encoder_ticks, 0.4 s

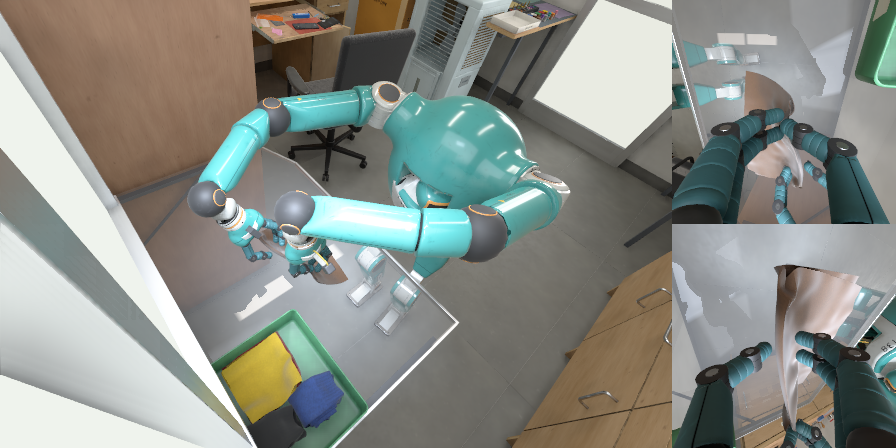R joints 108 52 -75 61 121 -102 -152, 546 -159 876, -45 26 -85, -89 -19 41, 26, tips 0 -22 146, 12 20 147, -12 21 147. L joints 134 28 -97 60 -54 91 51, 532 -30 930, -22 2 -98, 97 -8 -22, 0, tips 0 5 142, 12 -8 145, -12 -7 145. Torso joints 380. Base. Camera 814 228 1574, -50 -38 -78, -71 69 12
3278,2636,1199,2743,3419,888,322,26,0,-22,146,12,20,147,-12,21,147,3573,2367,943,2725,1432,3085,2628,0,0,5,142,12,-8,145,-12,-7,145,380,0,0,2048

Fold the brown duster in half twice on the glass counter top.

3278,2636,1199,2743,3419,888,322,12,0,-15,146,12,13,147,-12,14,147,3573,2367,943,2725,1432,3085,2628,0,0,-9,134,12,7,138,-12,6,139,380,0,0,2048
